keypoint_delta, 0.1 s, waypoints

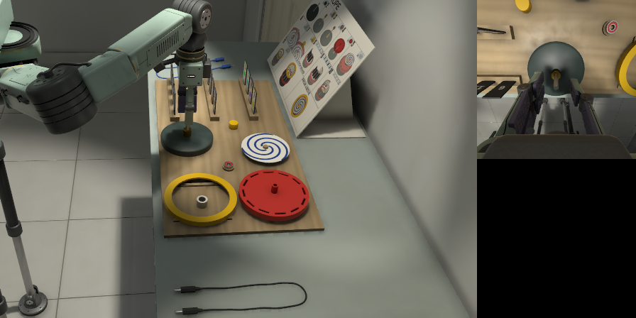R -57 727 1102, 0 100 0, 15 0 -99, 42. Base. Camera 826, 5 61 79, 100 -9 0

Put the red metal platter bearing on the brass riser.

R502481498501499496500499505
